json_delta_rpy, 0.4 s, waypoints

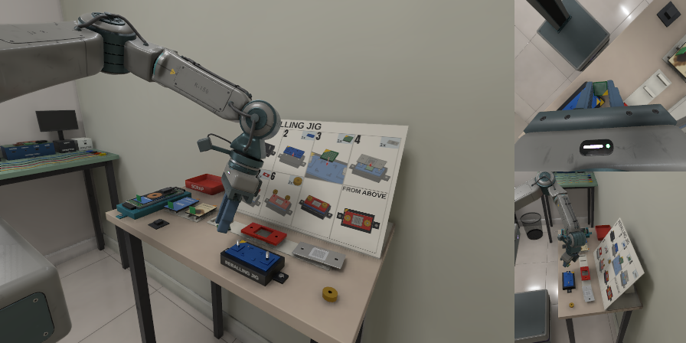R 450 -101 873, -27 25 -93, 66 75 0, 26. Base. Camera 104 -419 1118, 80 53 -28, 56 -83 0

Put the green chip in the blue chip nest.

{"arm": {"position": {"x": -1.3, "y": -56.3, "z": -0.1}, "rotation": {"roll": 0.1, "pitch": -0.5, "yaw": 29.5}, "grip": 0.21}, "base": {"forward": -0.1, "left": 0.0, "turn_left": 0.0}}
